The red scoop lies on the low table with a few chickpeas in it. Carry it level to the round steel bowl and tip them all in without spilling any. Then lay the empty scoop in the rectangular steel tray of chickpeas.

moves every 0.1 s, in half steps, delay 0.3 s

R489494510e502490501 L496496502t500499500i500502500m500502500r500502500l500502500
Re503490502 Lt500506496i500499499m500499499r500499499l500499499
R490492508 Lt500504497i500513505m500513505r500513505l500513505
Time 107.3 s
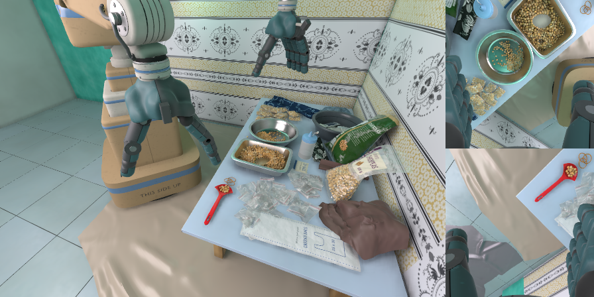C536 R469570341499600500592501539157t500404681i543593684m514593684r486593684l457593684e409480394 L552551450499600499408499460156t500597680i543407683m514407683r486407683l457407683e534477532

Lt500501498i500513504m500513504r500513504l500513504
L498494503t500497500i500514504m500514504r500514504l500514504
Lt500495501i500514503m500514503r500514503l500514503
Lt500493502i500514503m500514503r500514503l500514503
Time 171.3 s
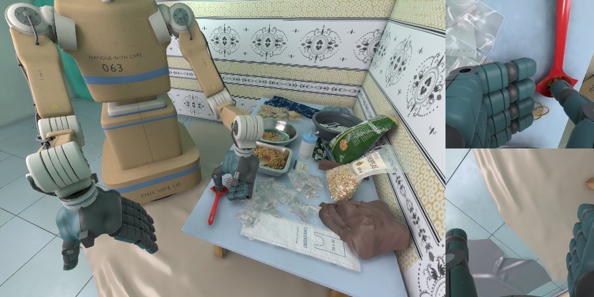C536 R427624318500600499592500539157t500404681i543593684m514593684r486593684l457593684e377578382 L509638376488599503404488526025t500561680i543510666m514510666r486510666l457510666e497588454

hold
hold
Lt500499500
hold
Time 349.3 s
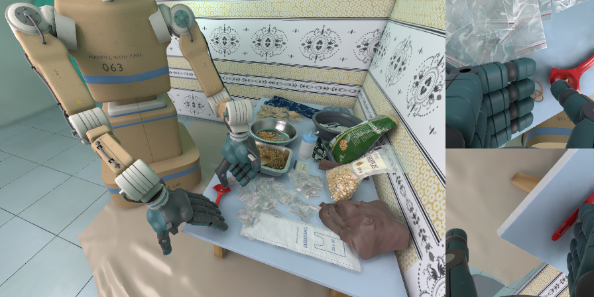C536 R473644339536593507586464537157t500404681i543594683m514594683r486594683l457594683e392579395 L513633388503600502411503454026t500561680i543510667m514510667r486510667l457510667e496592465

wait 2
L500500500
L500504500
L499504502
Ri500492503 L499504502
L499504502
R496504502
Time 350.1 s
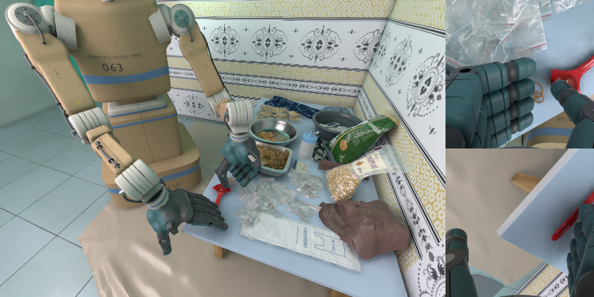C536 R473644339536593507586464537157t500404681i543594683m514594683r486594683l457594683e392579395 L513634388503600502411503455026t500561680i543510667m514510667r486510667l457510667e496592465

L499494502
hold
hold
R497502501
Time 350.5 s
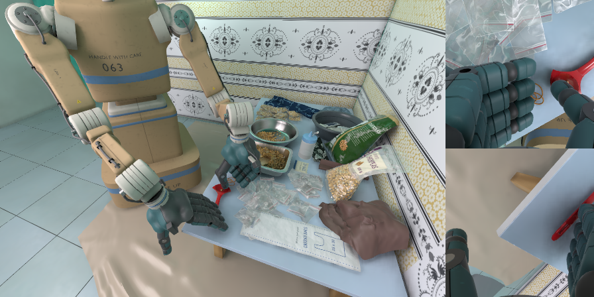C536 R473644339536593507586464537157t500404681i543594683m514594683r486594683l457594683e392579395 L513635388502600501411503455026t500562680i543510667m514510667r486510667l457510667e496593465

hold
hold
Ri500492503
Lt500500499
hold
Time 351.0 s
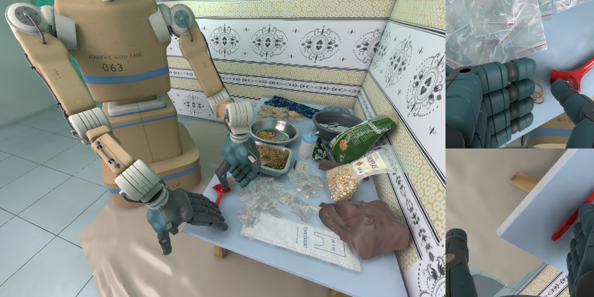C536 R473644339536593507586464537157t500404681i543594683m514594683r486594683l457594683e392579395 L513635388503600502411503454026t500562680i543510667m514510667r486510667l457510667e496593465

Lt500499499
Lt500499500
hold
Lt500498501
hold
Lt500498501
Lt500499501
Lt500499501
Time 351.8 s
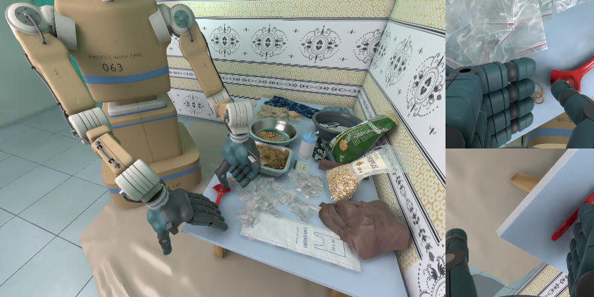C536 R473644339536593507586464537157t500404681i543594683m514594683r486594683l457594683e392579395 L513635388503600502411503455026t500561680i543510667m514510667r486510667l457510667e496593465

hold
L499500502t500500501
Ri500491503 L499504502498500499500t500501500
L497506501497500501500t500501499
L497506501498500503500t500502498
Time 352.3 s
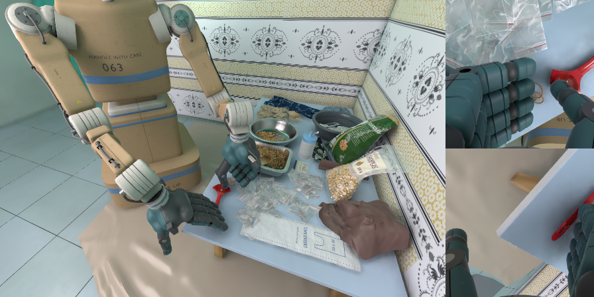C536 R473644339536593507586464537157t500404681i543594683m514594683r486594683l457594683e392579395 L513635388503600501411503455026t500561681i543510667m514510667r486510667l457510667e496593465

L497504501
L497502501498500503500t500500499
L496502500498500503500t500499500
L496500500498500503500t500497501
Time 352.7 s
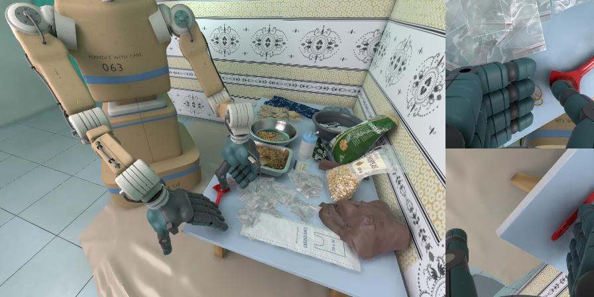C536 R473644339536593507586464537157t500404681i543593684m514593684r486593684l457593684e392579395 L513636388501600500411501454028t500563680i543510667m514510667r486510667l457510667e496593466

L496500500498500503500
L496500500498500503500
Ri500492503 L497500501498500503500t500498501
L497500501498500503500t500499501
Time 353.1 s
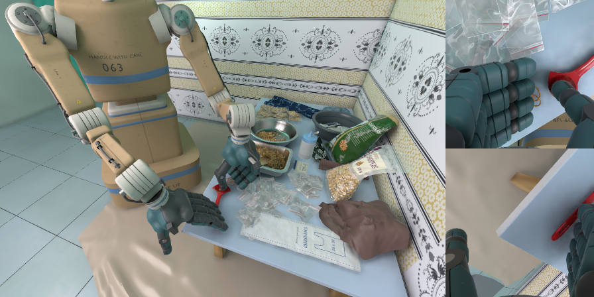C536 R473644339536593507585464537157t500404681i543593684m514593684r486593684l457593684e392579395 L512637388497600498411497454026t500562680i543510667m514510667r486510667l457510667e497593467

L497500501
Lt500500501
L498498499500502500500t500502500
Lt500503500
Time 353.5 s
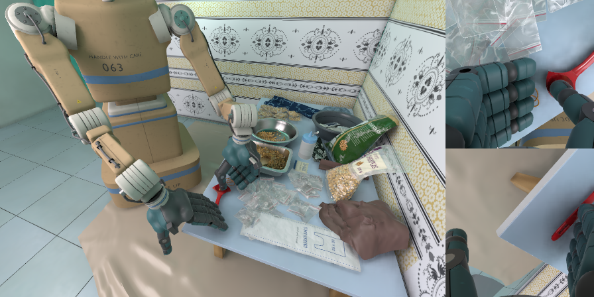C536 R473644339536593507585464537157t500404681i543593684m514593684r486593684l457593684e392579395 L511637387495600497411494454025t500560681i543510667m514510667r486510667l457510667e498592468

Lt500503499
L499498502t500504499
Lt500502499
hold
Lt500498499
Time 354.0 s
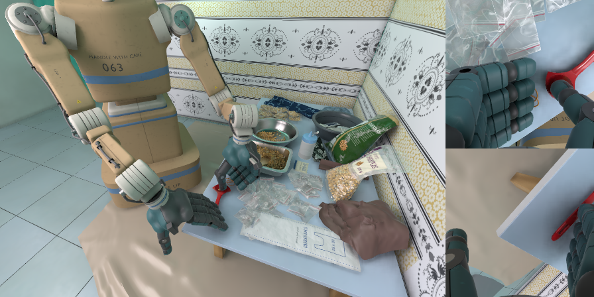C536 R473644339536593507585464537157t500404681i543593684m514593684r486593684l457593684e392579395 L511638387494600497411493455027t500563680i543510667m514510667r486510667l457510667e498592468

Lt500497500
hold
Lt500497501
hold
L497496501t500498501
L497498501t500499501
L494498501
Lt500500501
Lt500501500
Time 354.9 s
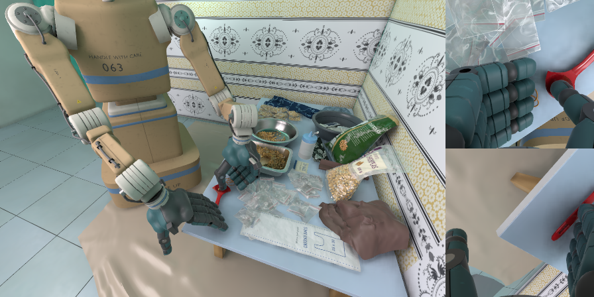C536 R473644339536593507586464537157t500404681i543593684m514593684r486593684l457593684e392579395 L511637387494600497411493455025t500561680i543510667m514510667r486510667l457510667e498592468

L497498501t500502500
L497496501t500503499
hold
L497494501
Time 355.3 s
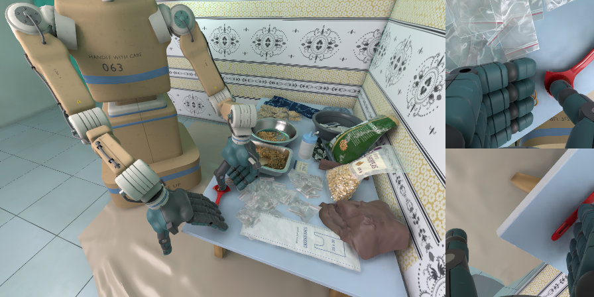C536 R473644339536593507585464537157t500404681i543593684m514593684r486593684l457593684e392579395 L511637387494600497411493455025t500561681i543510667m514510667r486510667l457510667e497592468

L497492501t500500499
L499490502500498500500t500499499
L500488500t500499500
L500486500
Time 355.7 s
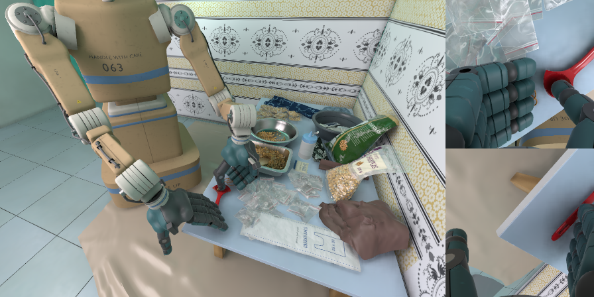C536 R473644339536593507585464537157t500404681i543593684m514593684r486593684l457593684e392579395 L510637387494600497411493455027t500563680i543510667m514510667r486510667l457510667e497593468

L502486501500502500500
L504484498500510500500
L506482490500520500500
L507480485502526501500
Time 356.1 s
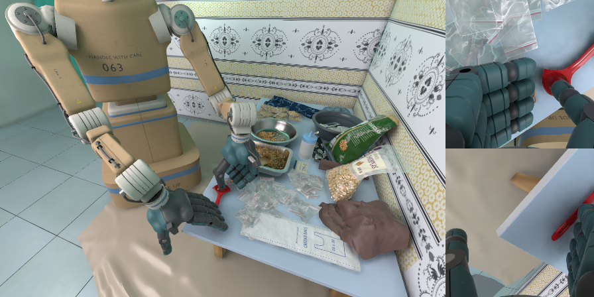C536 R473644339536593507586464537157t500404681i543593684m514593684r486593684l457593684e392579395 L510635387494600497411493454026t500562680i543510667m514510667r486510667l457510667e498592468

L509482487501530503500
L510484488499530502500
L510486488500528500500
L506490490500524500500
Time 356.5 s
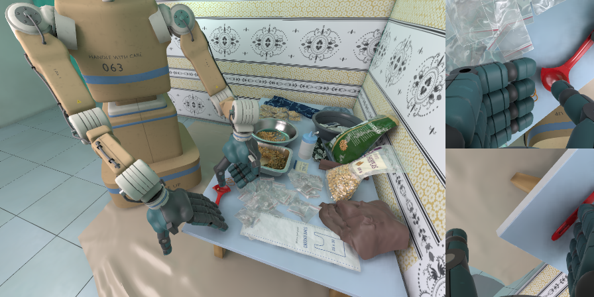C536 R473644339536593507586464537157t500404681i543593684m514593684r486593684l457593684e392579395 L512632385493600498405493469026t500562680i543510667m514510667r486510667l457510667e501589464

Ri500493503 L504492493499518502500
L503494499500510500500
L500496500
hold
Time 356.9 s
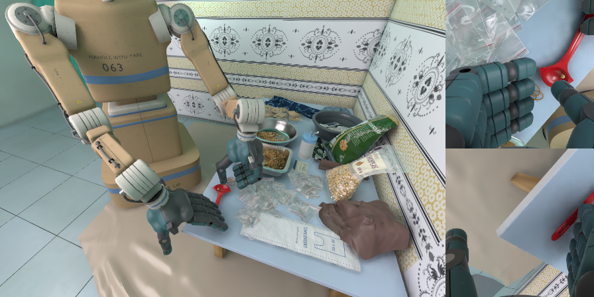C536 R473644339536593507586464537157t500404681i543593684m514593684r486593684l457593684e392579395 L514630383492600499401492488026t500562680i543510667m514510667r486510667l457510667e503588461

Ri500492503
hold
hold
hold
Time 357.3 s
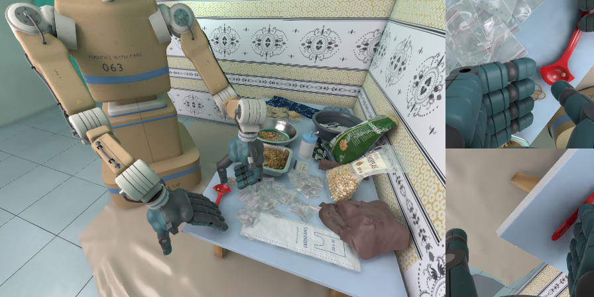C536 R473644339536593507586464537157t500404681i543593683m514593683r486593683l457593683e392579395 L514630383492600500401492491026t500562680i543510667m514510667r486510667l457510667e503587461

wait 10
Ri500491503
hold
hold
hold
hold
hold
R494498501 L499496502499502502500
R494490501 L500496500
R493478500 L499496497500504504500
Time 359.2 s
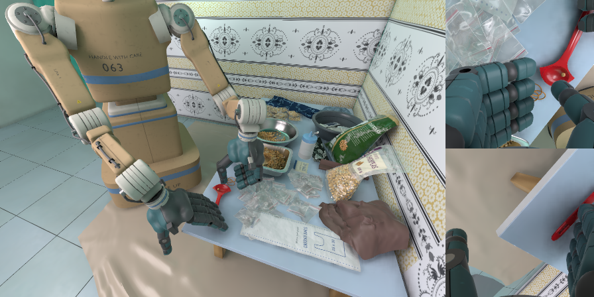C536 R473644339536593507586464537157t500404681i543593684m514593684r486593684l457593684e392579395 L514630383492600500401492491026t500562680i543510667m514510667r486510667l457510667e502588461

R488464497i500492503 L498494492500508507500
R478454490i500498501 L495494485501510510500
R467454484i500501500 L492494476502512511500
R453456477 L489496472501514513500
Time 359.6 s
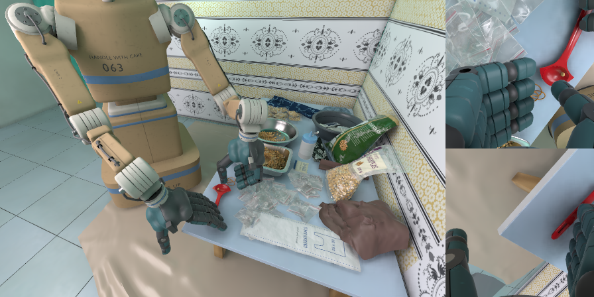C536 R472642339535593506586465537157t500404681i543592684m514592684r486592684l457592684e391580396 L514630382489599500401489494026t500562680i543510667m514510667r486510667l457510667e504586460

R439456473 L488496466501514513500
R426462467i500501500 L488498464501514513500
R419466463 L487498461500514514500
R418474462 L487500461500514514500
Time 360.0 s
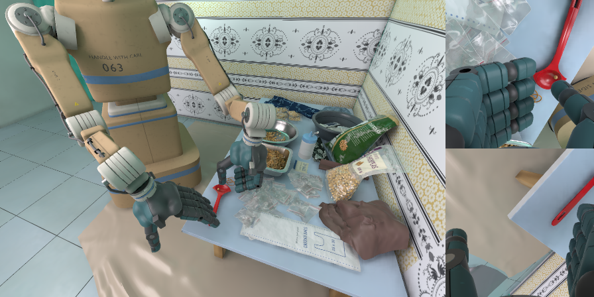C536 R464632335535593505586466537157t500404681i543593684m514593684r486593684l457593684e385582393 L512630377480598503402480503026t500562680i543510667m514510667r486510667l457510667e504583452

R420480461 L487502461500514512500
R425486464 L489502462500512512500
R436490471 L489502465501510510500
R454494480 L491502470499510509500
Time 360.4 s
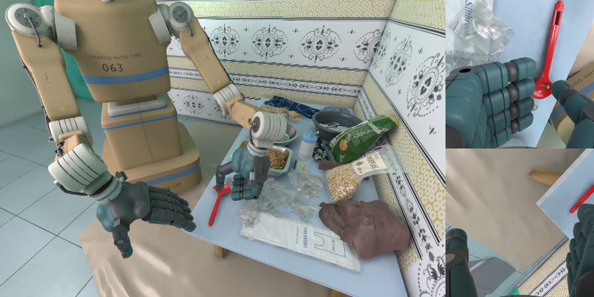C536 R447626327535593505586466537157t500404681i543593684m514593684r486593684l457593684e373583387 L510631368470595507406469514026t500562680i543510667m514510667r486510667l457510667e504577441

R470496488 L490502475498508506500
R484496495 L492500483500506504500
R496496500 L495498490
hold
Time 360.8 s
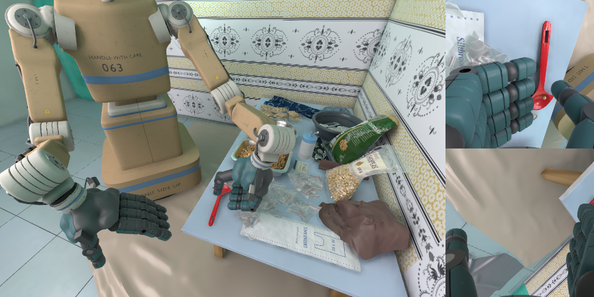C536 R435625321535593505586465537157t500404681i543593684m514593684r486593684l457593684e365583383 L507632360463592510410462521026t500562680i543510667m514510667r486510667l457510667e502570431

L499496502498500499500
hold
hold
L492496505
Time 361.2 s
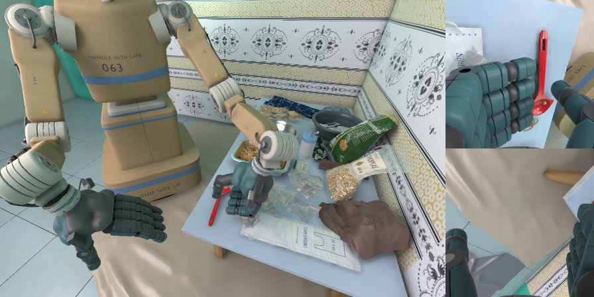C536 R434625320535594506586466537157t500404681i543593684m514593684r486593684l457593684e364583383 L507633358462592511411460523026t500562680i543510667m514510667r486510667l457510667e502568429

L487496506
L477496507
L470498509
L467508510
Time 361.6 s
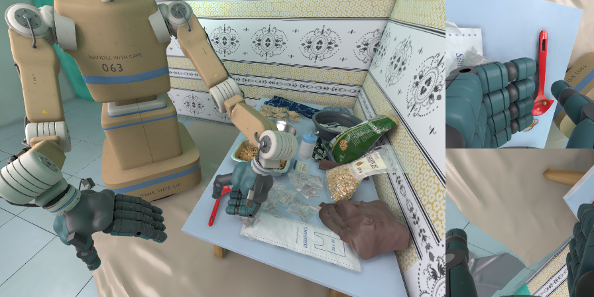C536 R434625320535594506586466537157t500404681i543593684m514593684r486593684l457593684e364582383 L506633358462592511411460523026t500562680i543510667m514510667r486510667l457510667e501569430

L472520511501502503500
L482526505
L492528505500500500500
L497520501
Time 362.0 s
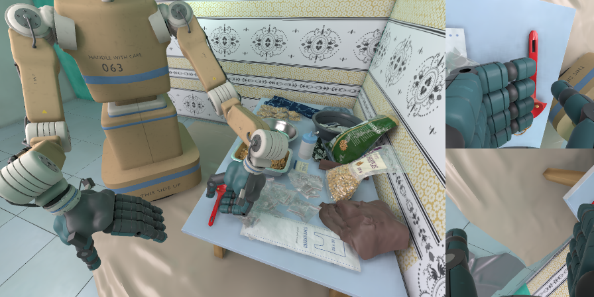C536 R434625321535594506586466537157t500404681i543593684m514593684r486593684l457593684e365582383 L500635360462592511411460524026t500562680i543510667m514510667r486510667l457510667e498574432

L499512502
hold
hold
hold
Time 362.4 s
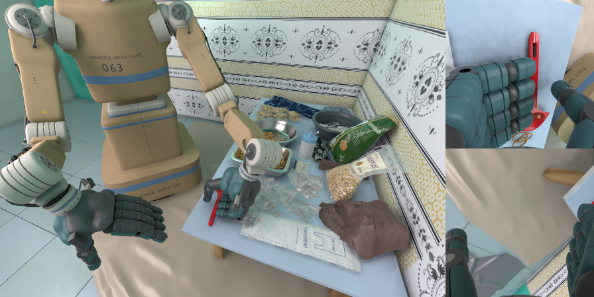C536 R434625320535594506586466537157t500404681i543593684m514593684r486593684l457593684e365582383 L498641360461592511412460524026t500562680i543510667m514510667r486510667l457510667e497574432

L500498504
L500502504
L500504504501498498500
L498504503
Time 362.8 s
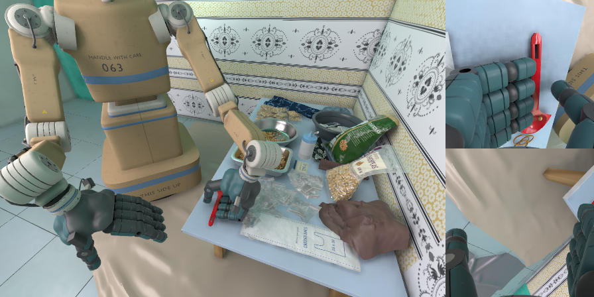C536 R434625321535594506586466537157t500404681i543593684m514593684r486593684l457593684e364582383 L499641360461592511412460524026t500562680i543510667m514510667r486510667l457510667e497574432

L499502502500500500500
L499502502
L498496503
L498494503
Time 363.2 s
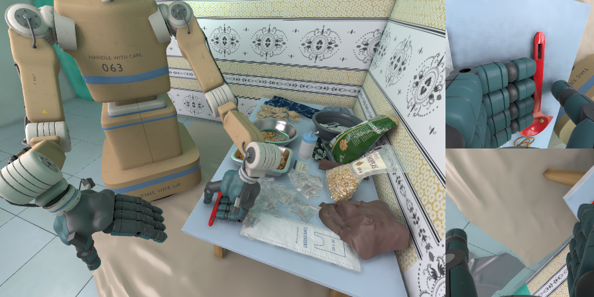C536 R434625321535594506586466537157t500404681i543593684m514593684r486593684l457593684e364582383 L499643361462592511411460523026t500562680i543510667m514510667r486510667l457510667e496574432

hold
hold
hold
hold
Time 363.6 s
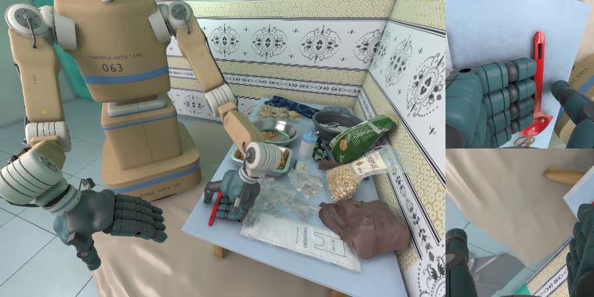C536 R434625320535594506586466537157t500404681i543593684m514593684r486593684l457593684e365582383 L499643361462592511411460523026t500562680i543510666m514510666r486510666l457510666e497575432

hold
L499494502
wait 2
L499496502
hold
Lt500493500
hold
Lt500493500
Lt500493500
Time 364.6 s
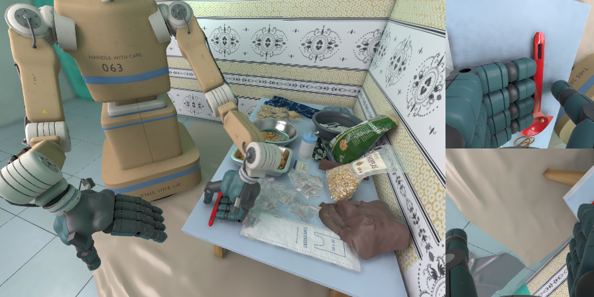C536 R434625320535594506586466537157t500404681i543593684m514593684r486593684l457593684e364582383 L499643361462592511411460523026t500562680i543510666m514510666r486510666l457510666e497574432

Lt500494500
Lt500494500
Lt500495500
Lt500495501
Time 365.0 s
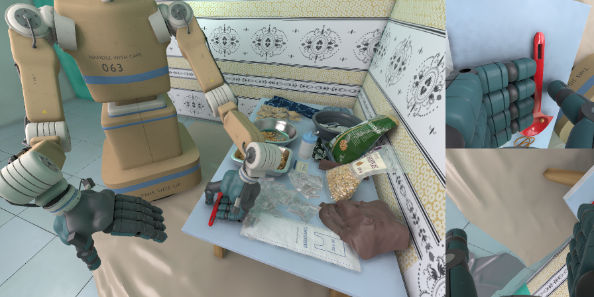C536 R434625320535594506586466537157t500404681i543593684m514593684r486593684l457593684e364582383 L499643361462592511411460523019t500554680i543510666m514510666r486510666l457510666e497574432

Lt500495501
Lt500495501
Lt500495500
Lt500494500
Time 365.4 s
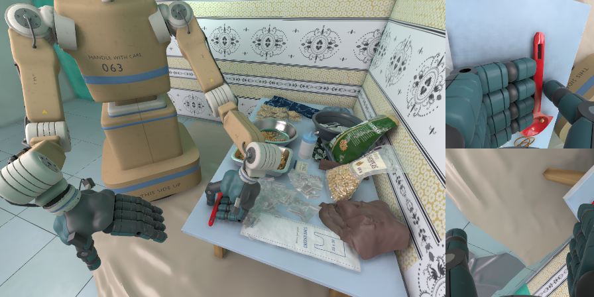C536 R434625321535594506586466537157t500404681i543593684m514593684r486593684l457593684e364582383 L499643361462592511411460523013t500549681i543510666m514510666r486510666l457510666e497574432

Lt500493500
Lt500494500
Lt500495499
Lt500494499
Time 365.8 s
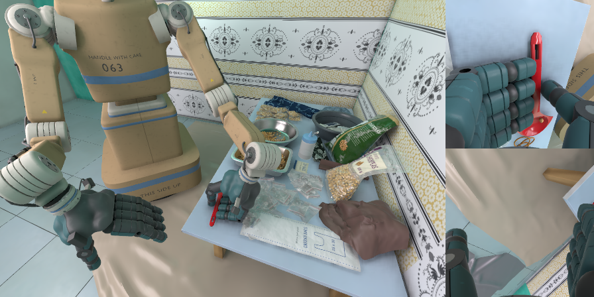C536 R434625321535594506586466537157t500404681i543593684m514593684r486593684l457593684e364582383 L498642361462592511411460523009t500544681i543510667m514510667r486510667l457510667e497574432

Lt500494499
hold
Li500501500
hold
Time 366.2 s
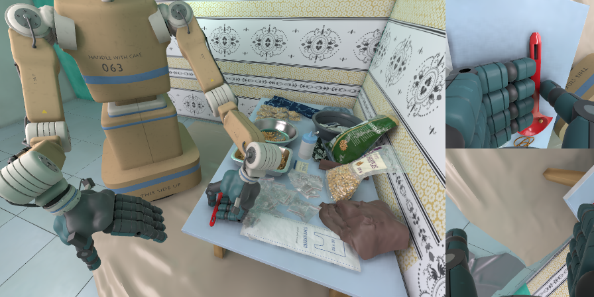C536 R434625321535594506586466537157t500404681i543593684m514593684r486593684l457593684e365582383 L498642360461592511411460523008t500543681i543509667m514509667r486509667l457509667e497574432

hold
hold
hold
hold
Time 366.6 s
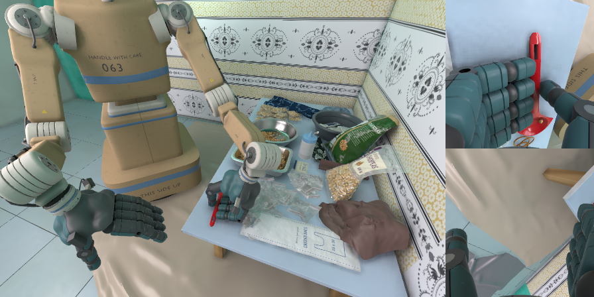C536 R434625321535594506586466537157t500404681i543593684m514593684r486593684l457593684e365582383 L498642360461591511411460523008t500543681i543509667m514509667r486509667l457509667e497574432

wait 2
L499496502
hold
L499494502
L499492502
L500488504
L501486506
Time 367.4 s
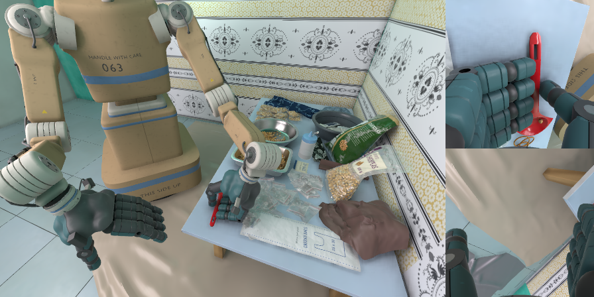C536 R434625320535594506586466537157t500404681i543593684m514593684r486593684l457593684e365582383 L498642360462592511411460523007t500542681i543509667m514509667r486509667l457509667e497574432

L504484509
L506480516t500495500
L509480523
L512480526
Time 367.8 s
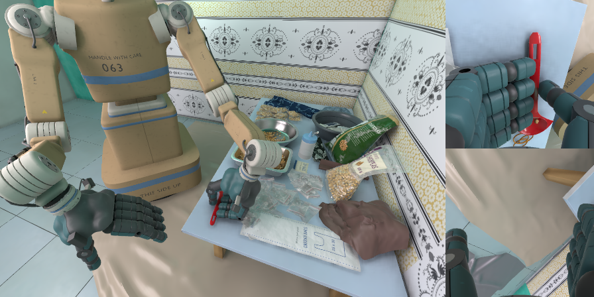C536 R434625320535594506586466537157t500404681i543593684m514593684r486593684l457593684e365582383 L499640361462592511411460523006t500541681i543509667m514509667r486509667l457509667e497575433

L514482526t500495499
L510484521
L506488516
hold
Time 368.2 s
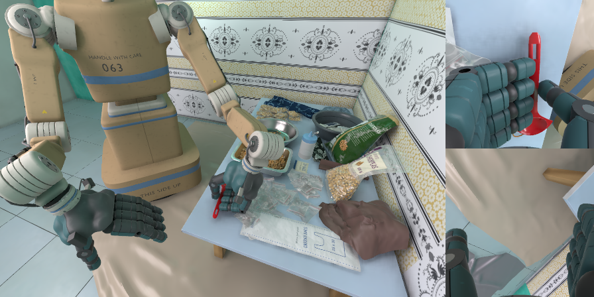C536 R434625321535594506586466537157t500404681i543593684m514593684r486593684l457593684e364582383 L502637366462592511411460523006t500540681i543509667m514509667r486509667l457509667e500577438

L500494504
hold
hold
L499496502
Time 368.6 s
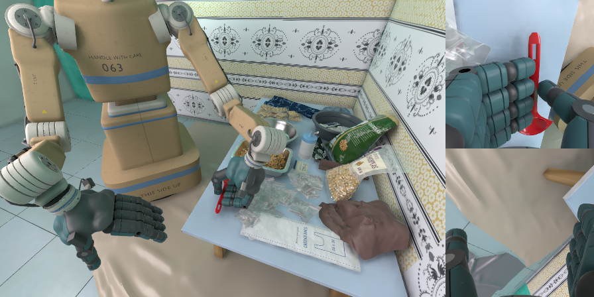C536 R434625320535594506586466537157t500404681i543593684m514593684r486593684l457593684e364582383 L503636368462592511411460523005t500540681i543509667m514509667r486509667l457509667e501578440

hold
R499490502 L500490500
R500476500e505476496 L500476500e496474488
R498460499498500499500e506454499 L501460498498500499500e493452488
R500448500e507440500 L498448499e490438489
R499446502e507440500 L499444502e490438489
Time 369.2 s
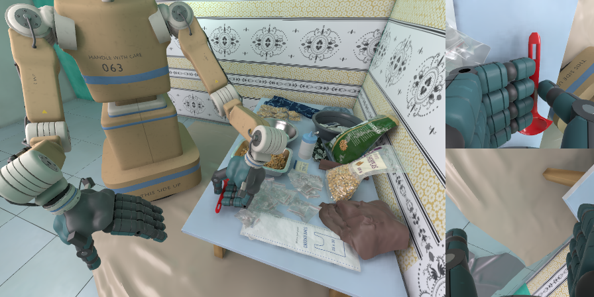C536 R434623320535594506586466537157t500404681i543593684m514593684r486593684l457593684e365581383 L503634368462592511411460523005t500540681i543509667m514509667r486509667l457509667e501576440

R499448502e508442498 L499448502e493440488
R499452502e507444500 L499452502e493440488
R499458502e507444500 L499456502e490440489
R499458502e507444500 L499456502e490440489
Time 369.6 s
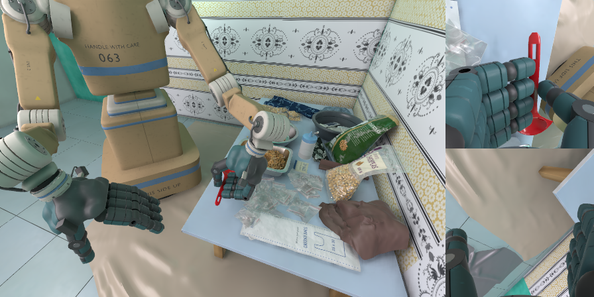C536 R434611320535593505586466538157t500404681i543593684m514593684r486593684l457593684e365569383 L503622367462592511411460523005t500540681i543509667m514509667r486509667l457509667e500564439

R499456502e507444500 L496456502e490440489
R499458502e507444500 L496458502e490440489
R497460501e506444502 L499460502e491438487
R496460502e506444502 L501458503e491438487
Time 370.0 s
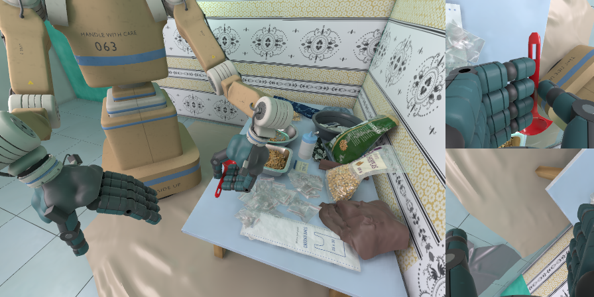C536 R435603320535593505586466538157t500404681i543593684m514593684r486593684l457593684e365558384 L503613368462592511411460523005t500540681i543509667m514509667r486509667l457509667e499553439

R498460503e507444500 L498458503e491436487
R498462503e507442500 L497460505e491436487
R498466503e507440500 L497464505e491432485
R498472503e509442501 L497472505e490430482
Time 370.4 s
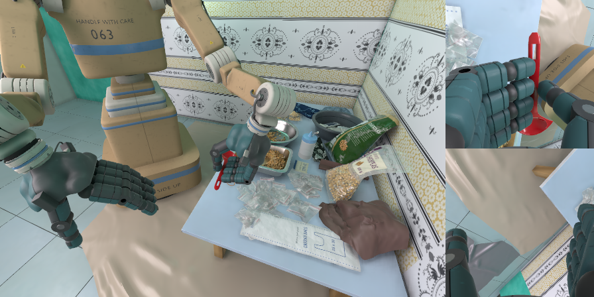C536 R434594320535593505586466538157t500404681i543593684m514593684r486593684l457593684e366548385 L503605368462592511411460523005t500540681i543509667m514509667r486509667l457509667e498541439

hold
R499498502500500500500
hold
R500490500500500500500 L499490502500500500500
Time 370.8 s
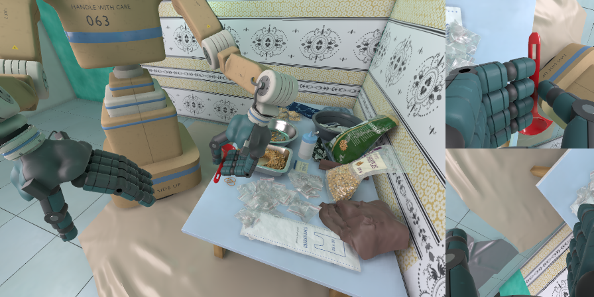C536 R434589320535593505586466538157t500404681i543593684m514593684r486593684l457593684e366538387 L503600368462592511411460524005t500540681i543509667m514509667r486509667l457509667e496530438

hold
hold
hold
L500494504499500497500
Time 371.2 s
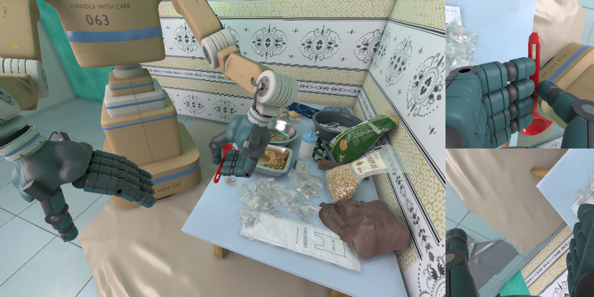C536 R434590320535594506586466537157t500404681i543593684m514593684r486593684l457593684e366538386 L503601368462592511411460523005t500540681i543509667m514509667r486509667l457509667e496531438

L502492508499500494500
L504492512497502493500
L508494517496504491500
L510492521499504487500
L512492529498504485500
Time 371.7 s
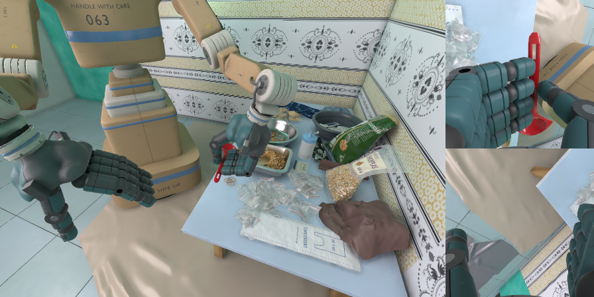C536 R434590320535594506586466537157t500404681i543593684m514593684r486593684l457593684e366538386 L504600369464593511410462524005t500540681i543509667m514509667r486509667l457509667e496533440

L515490536495504482500
L523492546494506480500
L531490555494506480500
L539492565497506482500
